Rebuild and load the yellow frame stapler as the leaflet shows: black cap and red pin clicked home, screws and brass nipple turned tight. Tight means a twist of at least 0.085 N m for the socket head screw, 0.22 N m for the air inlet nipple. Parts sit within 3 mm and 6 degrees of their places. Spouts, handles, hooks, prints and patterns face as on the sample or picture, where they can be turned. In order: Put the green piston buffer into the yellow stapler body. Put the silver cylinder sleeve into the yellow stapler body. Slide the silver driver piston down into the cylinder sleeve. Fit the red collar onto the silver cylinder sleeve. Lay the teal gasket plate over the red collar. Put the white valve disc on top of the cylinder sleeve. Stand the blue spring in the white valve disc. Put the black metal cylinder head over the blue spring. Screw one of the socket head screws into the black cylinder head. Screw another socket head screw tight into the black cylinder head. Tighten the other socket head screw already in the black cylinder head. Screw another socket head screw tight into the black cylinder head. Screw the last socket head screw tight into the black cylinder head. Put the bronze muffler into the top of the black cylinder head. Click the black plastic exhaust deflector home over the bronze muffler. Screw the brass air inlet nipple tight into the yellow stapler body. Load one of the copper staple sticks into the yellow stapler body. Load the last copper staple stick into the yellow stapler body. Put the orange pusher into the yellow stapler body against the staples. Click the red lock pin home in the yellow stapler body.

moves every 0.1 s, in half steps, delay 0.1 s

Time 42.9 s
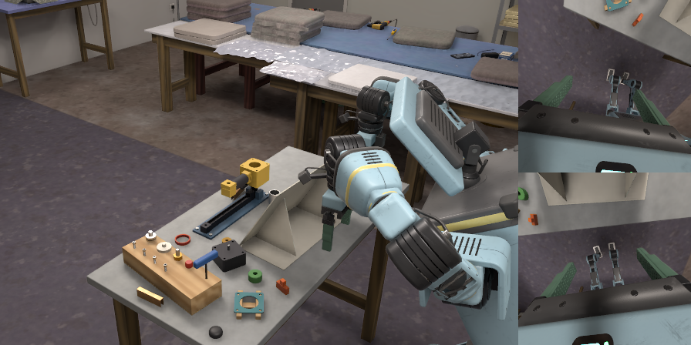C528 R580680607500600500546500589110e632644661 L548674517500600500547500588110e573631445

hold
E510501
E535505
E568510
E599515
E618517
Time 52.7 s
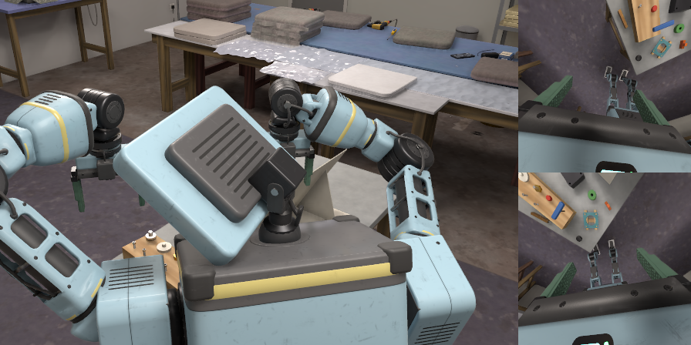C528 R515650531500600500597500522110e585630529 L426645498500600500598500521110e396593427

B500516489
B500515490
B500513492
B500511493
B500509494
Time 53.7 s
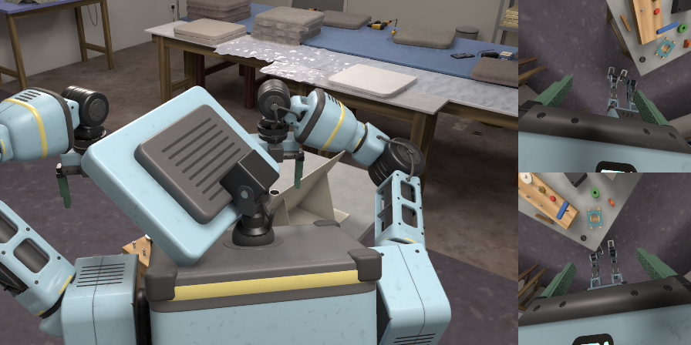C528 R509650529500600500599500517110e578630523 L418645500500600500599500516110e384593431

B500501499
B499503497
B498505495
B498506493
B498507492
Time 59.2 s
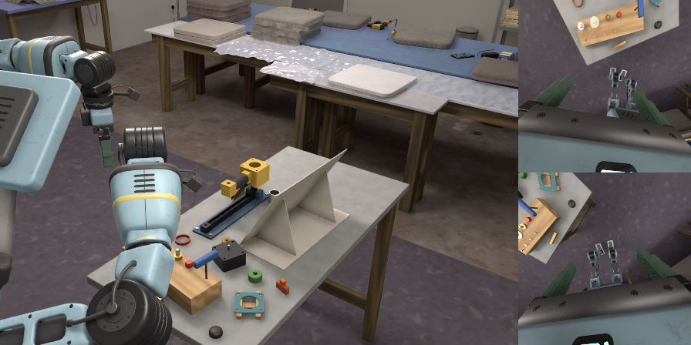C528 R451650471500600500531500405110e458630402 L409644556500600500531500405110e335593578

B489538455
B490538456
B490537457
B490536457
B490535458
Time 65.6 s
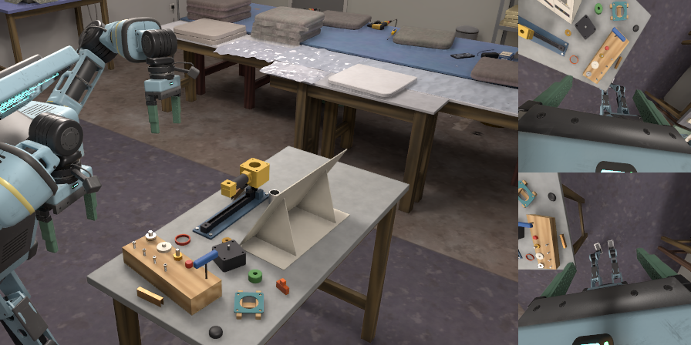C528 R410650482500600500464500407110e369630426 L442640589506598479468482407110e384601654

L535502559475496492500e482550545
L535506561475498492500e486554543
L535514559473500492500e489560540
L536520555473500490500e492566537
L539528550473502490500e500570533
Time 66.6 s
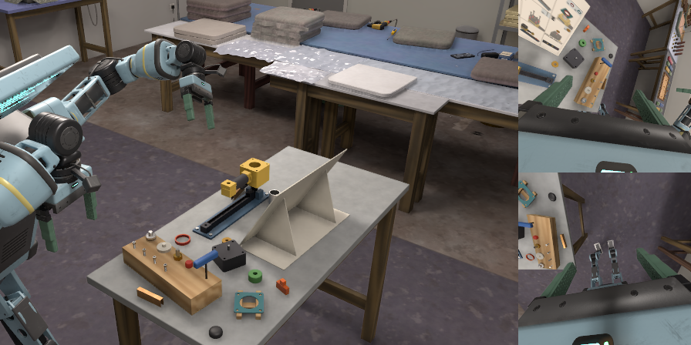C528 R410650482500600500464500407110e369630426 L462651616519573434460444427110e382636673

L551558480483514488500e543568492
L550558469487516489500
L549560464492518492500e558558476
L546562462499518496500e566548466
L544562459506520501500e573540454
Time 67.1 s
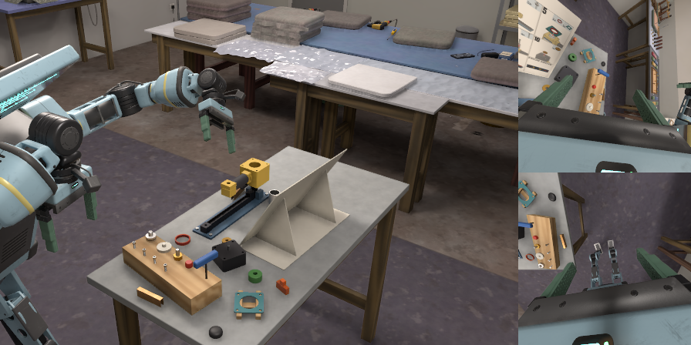C528 R410650482500600500464500407110e369630426 L476666611515559421444439443110e395654670

L541558457514520505500e573528445
L536554454520522506500e574514439
L532544453524522505500e571502436
L530532452526522504500e566490433
L526520455530522503500e561480430
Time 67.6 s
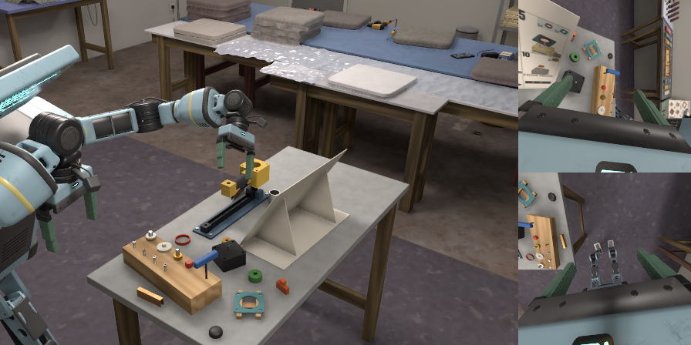C528 R410650482500600500464500407110e369630426 L486682599497570428435444448110e415661654

L523506459531522501500e558472426
L522494464533520500500e546462427
L521484466535514500500e540454429
L519478467537508499500e536454428
L519474467537498499500e527456432
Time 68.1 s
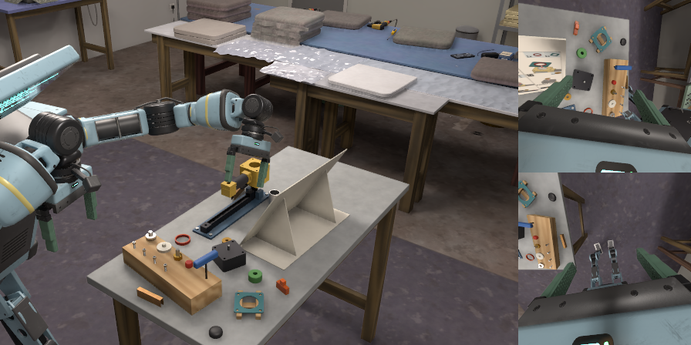C528 R410650482500600500464500407110e369630426 L493683588484587453426458447110e429652634

L520476462537488499500e522458431
L519482460534478498500e519464436
L517484459530474495500
L514488464525474494500
L513492468521476493500
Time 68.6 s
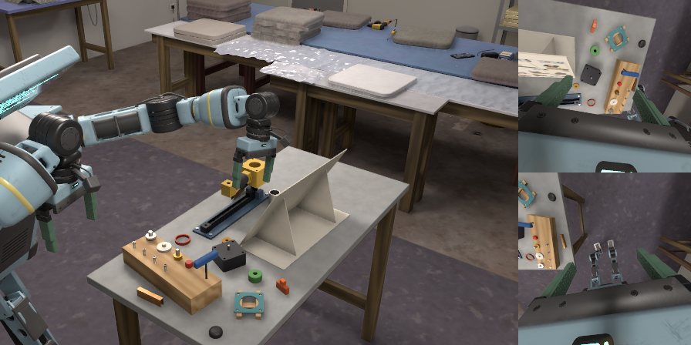C528 R410650482500600500464500407110e369630426 L498677578489598482434480428110e435641617

L512492472517478492500
L508492475513480493500
L507494480511484493500
L506494484509488496500
L505494488507490496500
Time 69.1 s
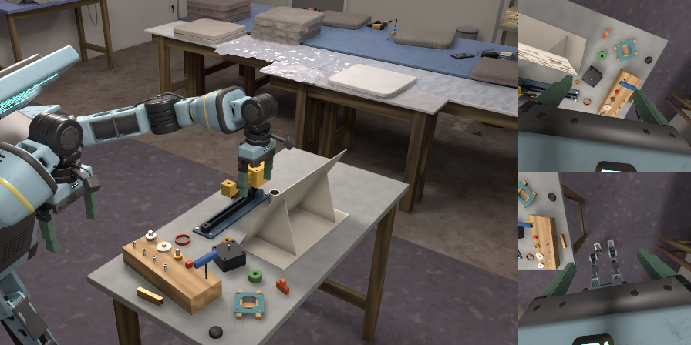C528 R410650482500600500464500407110e369630426 L501675570498600496449496414110e436638608

L502496491503492497500
L501498496501496498500
hold
hold
L500502500500500500460
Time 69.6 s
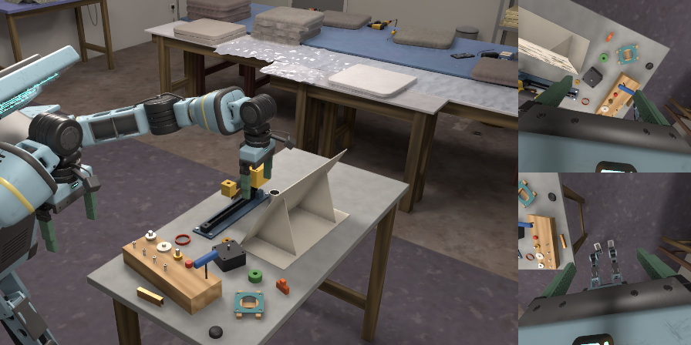C528 R410650482500600500464500407110e369630426 L501674568500600500454500411110e436637605

L500514500500500500460
L500530500500500500460
L500556500500500500460
L500578500500500500473e501532522
L502596500
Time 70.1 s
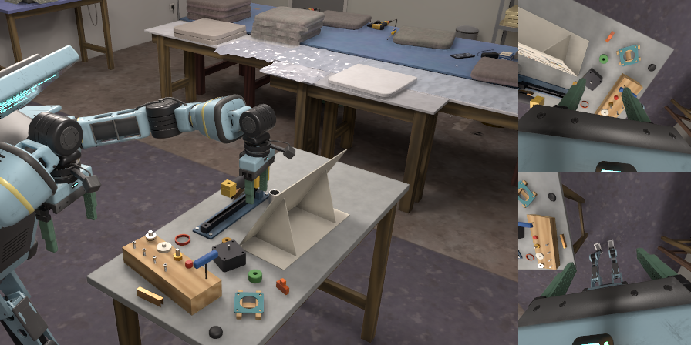C528 R410650482500600500464500407110e369630426 L501683568500600500454500411058e437641607

L502602500
L500606500
L500604500
L500606500e500544502
L500606500500502500500
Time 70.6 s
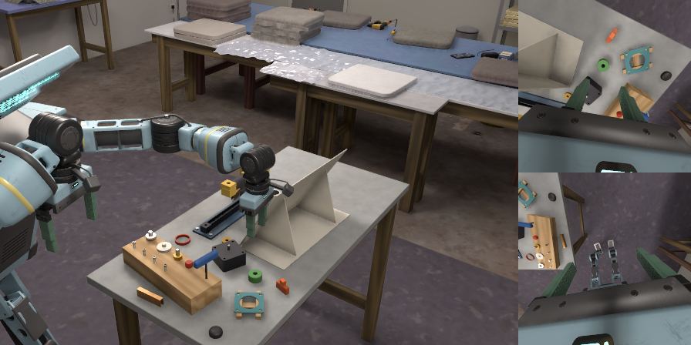C528 R410650482500600500464500407110e369630426 L501711568500600500454500411053e437654611

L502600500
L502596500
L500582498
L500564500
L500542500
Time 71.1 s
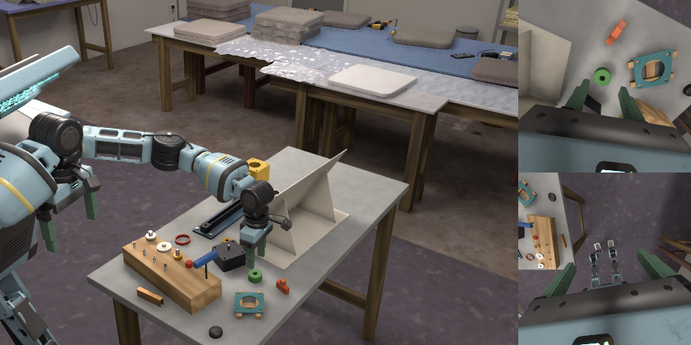C528 R410650482500600500464500407110e369630426 L501736568500600500453500412053e437666608

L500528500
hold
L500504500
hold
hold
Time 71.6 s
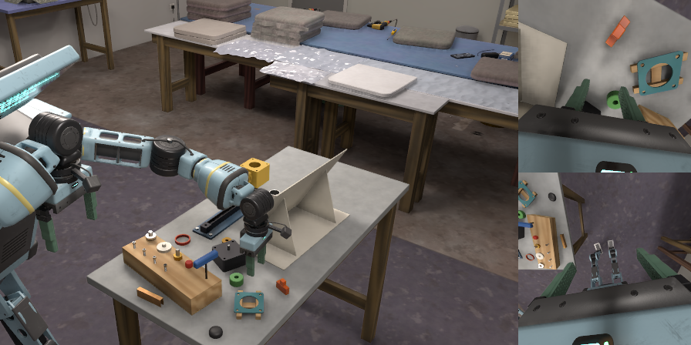C528 R410650482500600500464500407110e369630426 L501741568500600500453500412053e437670606

hold
L496490499500504500500
L489480497500510500500
L473476492500516500500e497480532
L458484488500520500500e495482540
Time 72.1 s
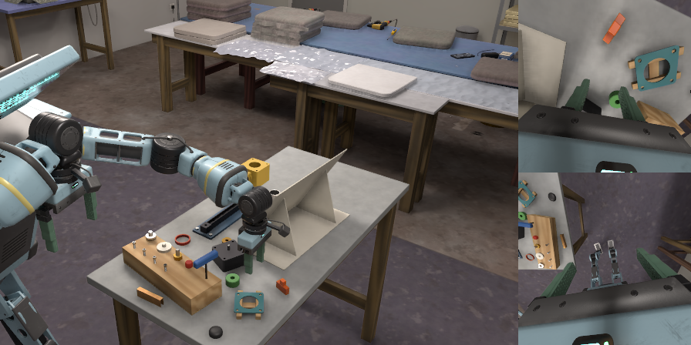C528 R410650482500600500464500407110e369630426 L500739568500600500449500414053e436668608

L458498489500516500500
L465514492500512500500
L480520494500508500500
L491520498
L500512498
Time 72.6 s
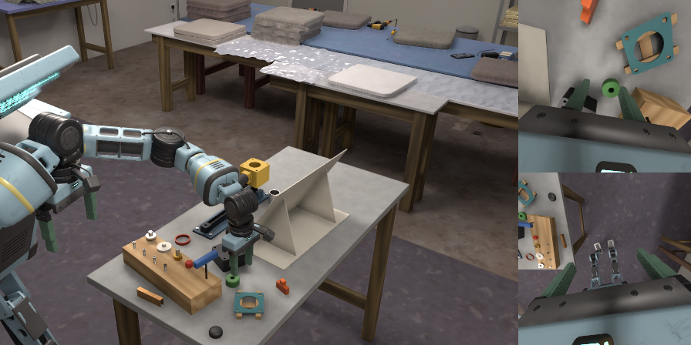C528 R410650482500600500464500407110e369630426 L491740565500600500439501421053e435667616

hold
hold
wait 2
L498498500501490504500
L496496501504478509500
L494496499505470511500
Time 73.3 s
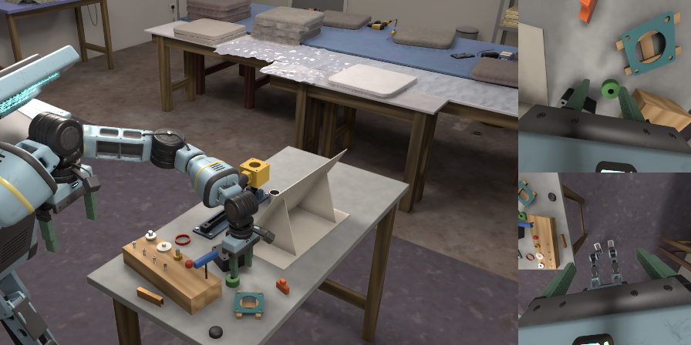C528 R410650482500600500464500407110e369630426 L491741565499600501441500419053e435668615

L493496498503466514500
L491498498504464516500
L489498498504464516500
L489500497503464514500
L489500497503464514500
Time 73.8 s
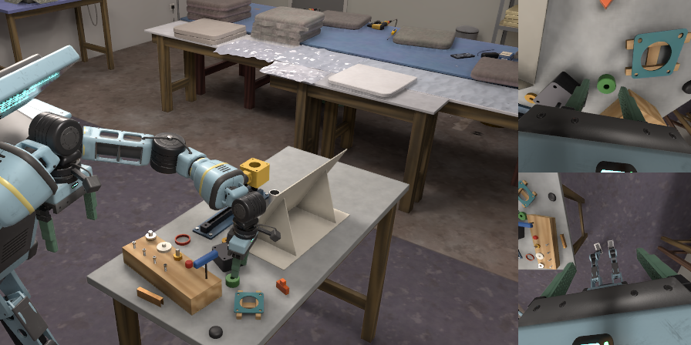C528 R410650482500600500464500407110e369630426 L489740565486599502469498405053e436669609

L489502497503464514500
L488500495502464516500e502500483
L488500495502464516500e500500484
L488500495501466514500
L491502496501470512500
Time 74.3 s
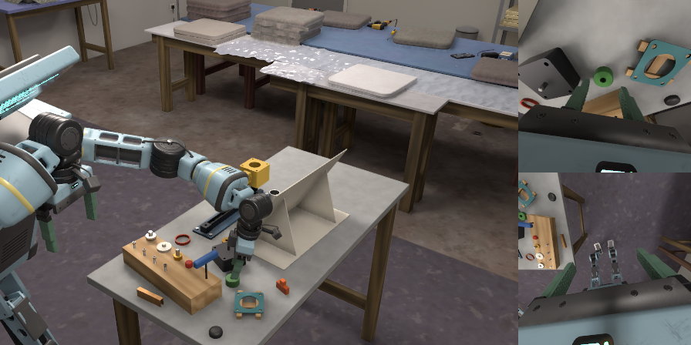C528 R410650482500600500464500407110e369630426 L486740564472596497504498400053e437670604

L493502498502478510500
L495500497501488504500
L498500499
hold
hold
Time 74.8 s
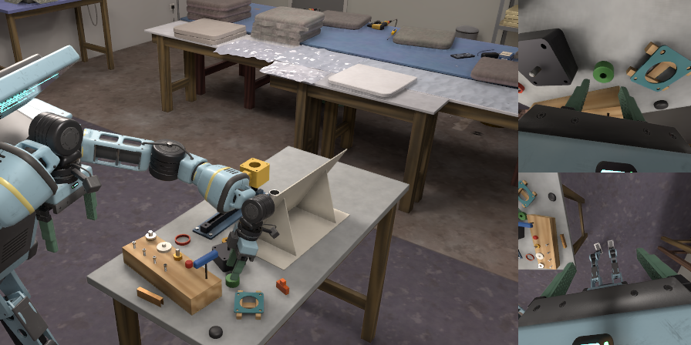C528 R410650482500600500464500407110e369630426 L484740563467594493521500402053e436671603

hold
L499514504
L497526511
L496532509
L499528502
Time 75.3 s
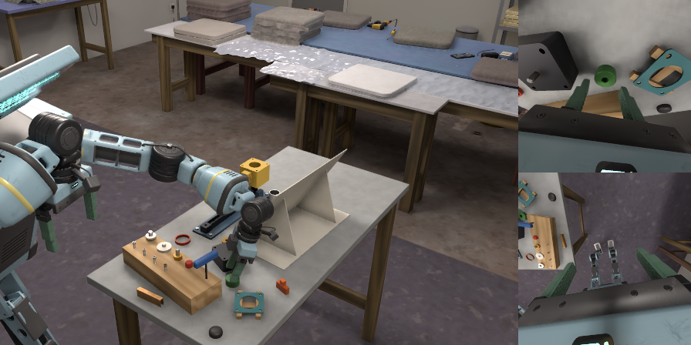C528 R410650482500600500464500407110e369630426 L483744564467594493521500402053e436673604

L500516498
L500506500
hold
hold
hold
L500500500500500500479
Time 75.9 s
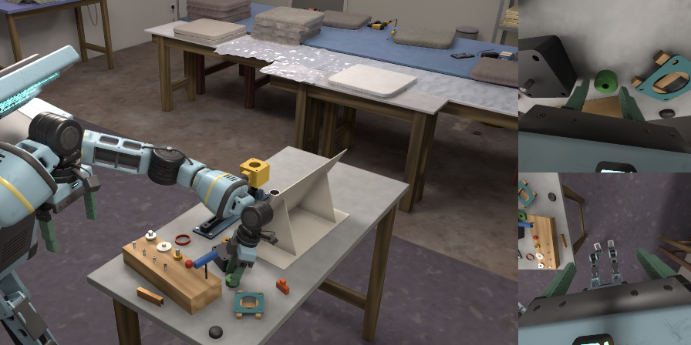C528 R410650482500600500464500407110e369630426 L483747564467594493521500402053e436675603

hold
hold
hold
R500494498 L500492500
R497486495e491486496 L500482500500500500491
R492484483e483480490 L500462498500494500500
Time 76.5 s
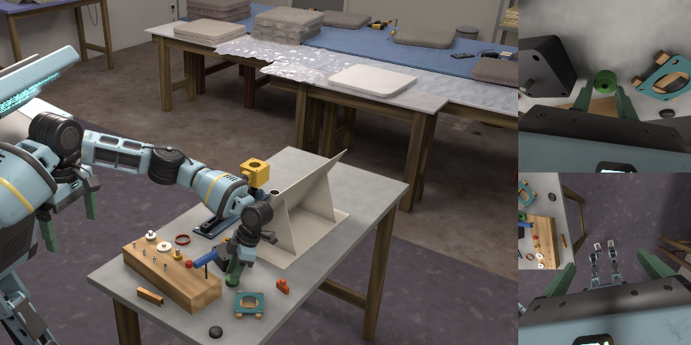C528 R410650482500600500464500407110e369630426 L483747564467594493521500402039e436674603

R486494466e469484473 L500438498500484500500
R479514447 L500416498500478500500
R473532430 L500404498499474502500
R469548421e407476438 L495402495499470502500e501454539
R466552418e389456442 L487400489500470500500e498452542
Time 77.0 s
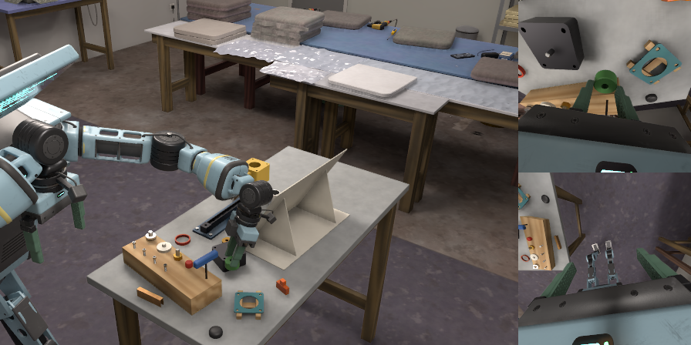C528 R405651471500600500464500407110e360630418 L483729564468594488535500406039e436666611

R463550414e401488448 L475406481500470500500e495460538
R465554416e423526453 L465420474500472500500e492468535
R468552417 L462436470500476502500
R468550419 L464452472500480502500
R471546429 L468470479500484502500
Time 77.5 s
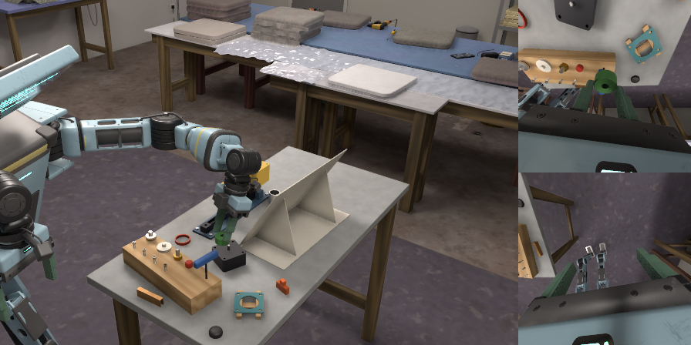C528 R396666448500600500464500407110e336630404 L476705558473594480559500419039e435656621

R476538444 L480478486498490500500
R484526459 L490488492
R490516474 L497498497500498500500
R494510485
hold
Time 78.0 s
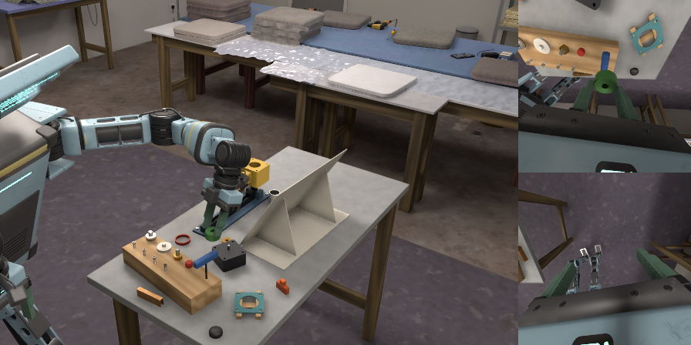C528 R391675434500600500464500407110e324638398 L471700555474594478566500425039e434655624

hold
hold
B499501500
B497505501
B494511503
B491516505
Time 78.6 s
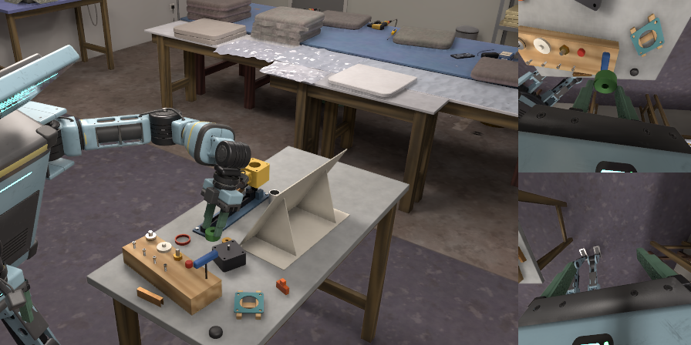C528 R390675434500600500464500407110e324638399 L471700555474594478566500425039e434655625

B488521506
B486526507
B484529507
B482532508
B481534509
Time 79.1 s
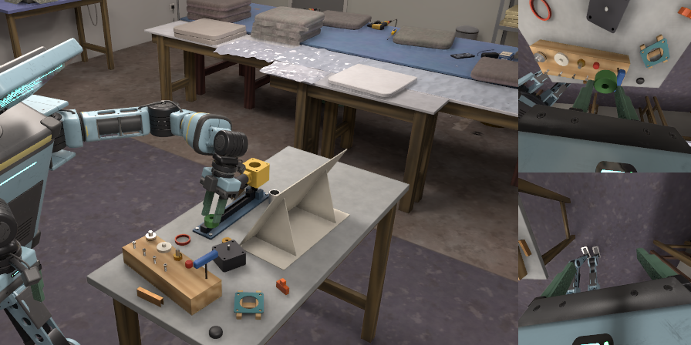C528 R391675450500600500466500406110e325638413 L469700573475594477568500426039e430655641

B480535510
B480536510
B480536509
B481534509
B482531509
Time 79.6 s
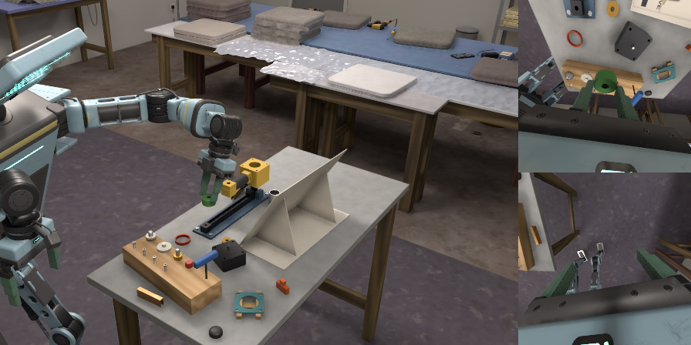C528 R391675474500600500469500405110e326638435 L465700600476594476570500429039e423655667

B484528508
B486525506
B489521505
L500500500 B492516504
B494510503
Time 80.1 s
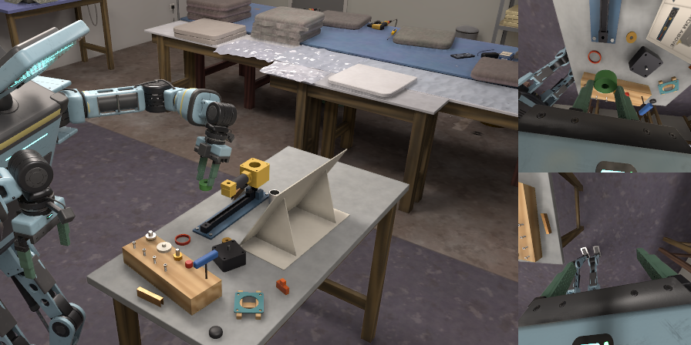C528 R390675494500600500472500404110e327638452 L460700621476594475572500431039e417655686

B497505502
B501503501
B504506502
B507511503
B511517505
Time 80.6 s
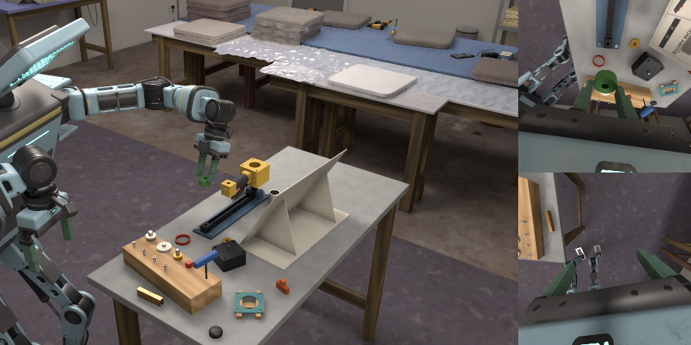C528 R391675497500600500473500404110e328638456 L460700626477594476573500431039e416655691

B514522506
B516527507
B518530508
B520532509
B522534510
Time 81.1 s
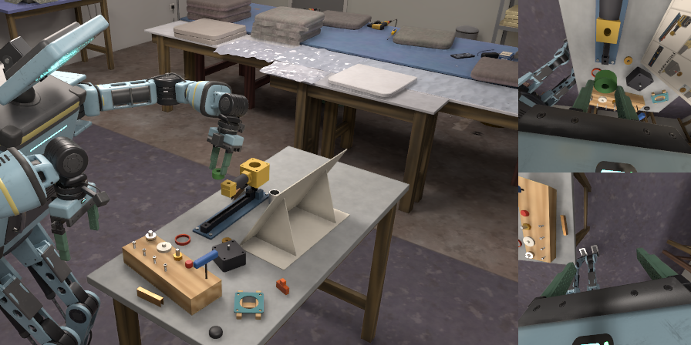C528 R405675509500600500475500403110e343638467 L471700640477594475574500433039e425655704

B523536511
R502500500 B523537511
B522536510
B521534509
B520532509
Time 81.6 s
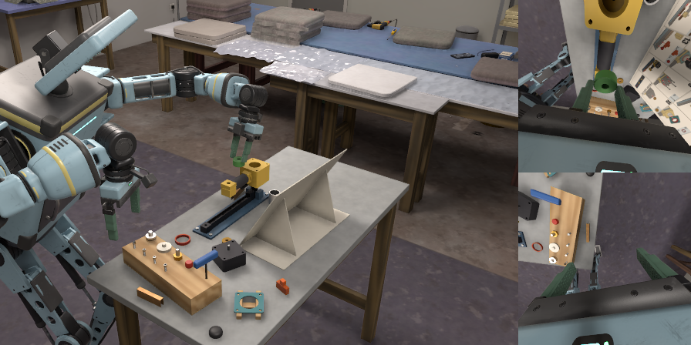C528 R426675529500600500479500402110e365638483 L486700662478594474577500436039e438655724

B518529509
B516525507
B514521506
B511517505
B507512503
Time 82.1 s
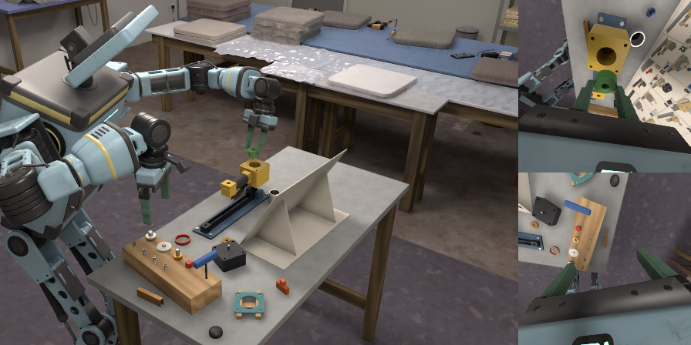C528 R441675545500600500482500402110e382638497 L498700679479594473579500438039e447655739

B503506501
hold
hold
hold
hold
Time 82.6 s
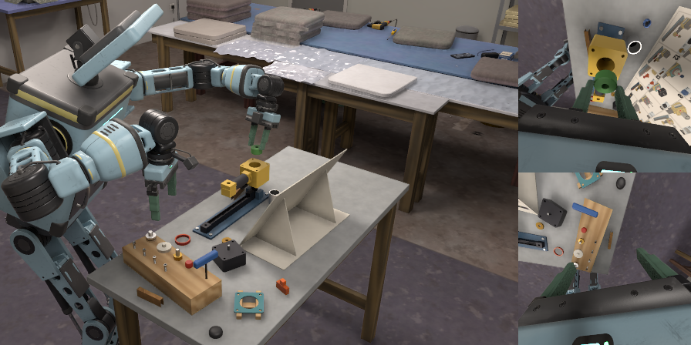C528 R443675548500600500482500402110e385638500 L499700682479594473579500439039e449655743

hold
hold
hold
L500510496
L498522492
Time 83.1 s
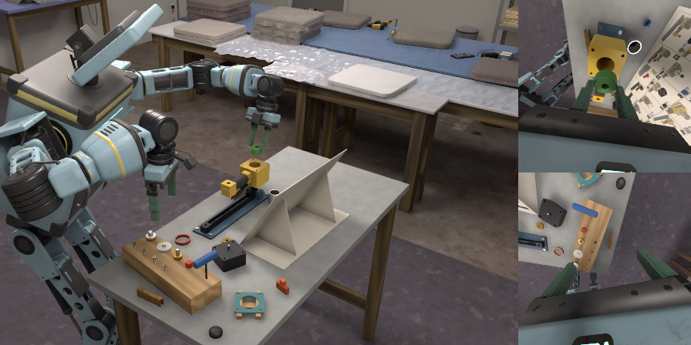C528 R443675548500600500482500402110e385638500 L499700682479594473579500439039e449655743

L498534492
L500540494
L500536496
L500524500
L500510500
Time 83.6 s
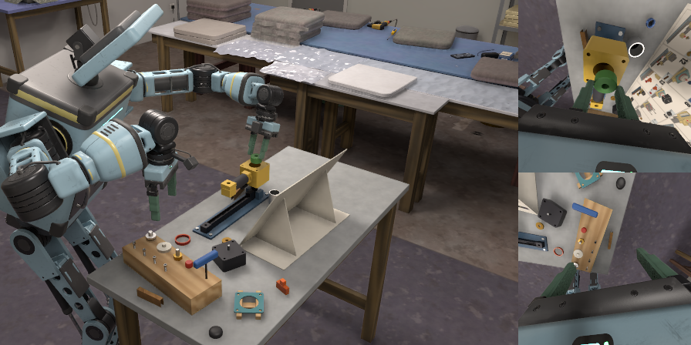C528 R444675548500600500482500402110e385638500 L499709681479594473579500439039e449658742

hold
hold
L500500500
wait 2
L494506504
L490510508
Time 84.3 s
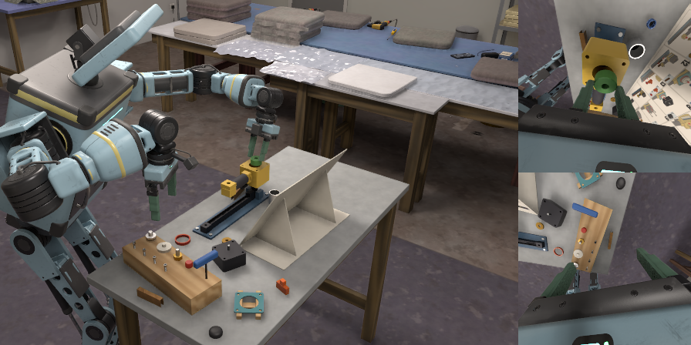C528 R444675548500600500482500402110e385638500 L499710681479594473579500439039e449659742

L492512508
L496512504500502500500
L500518500
L500526498
hold
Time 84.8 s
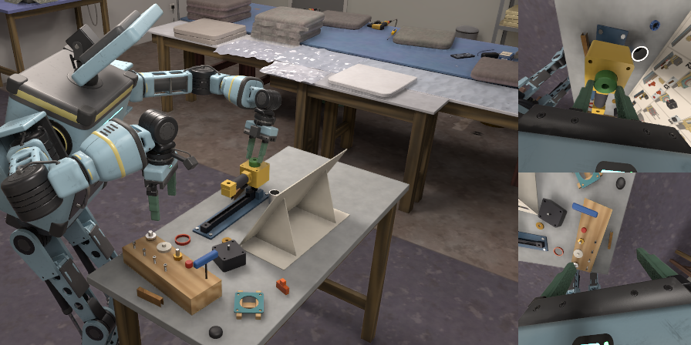C528 R443675548500600500482500402110e385638500 L498713682479594473579500438039e448660744

L498522500
hold
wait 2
L500526500
L500530500
L498534500
